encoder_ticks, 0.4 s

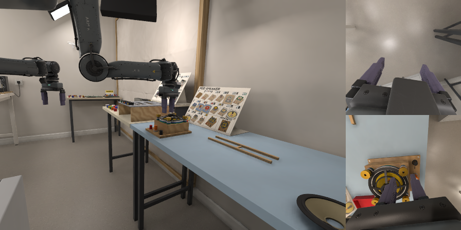R joints 7 -5 62 100 -45 -102 -58, 302 -514 931, 0 0 -100, -65 76 0, 36. L joints 0 1 -11 99 4 -99 7, 428 179 927, 0 0 -100, 0 -100 0, 94. Torso joints 607. Camera -510 -545 1055, 98 0 -18, 1 -100 4
2124,1986,2749,3185,1537,889,1388,36,2051,2054,1924,3171,2088,924,2132,94,607

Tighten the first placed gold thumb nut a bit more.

2156,1989,2815,3163,1397,877,1092,36,2051,2054,1924,3171,2088,923,2132,94,607
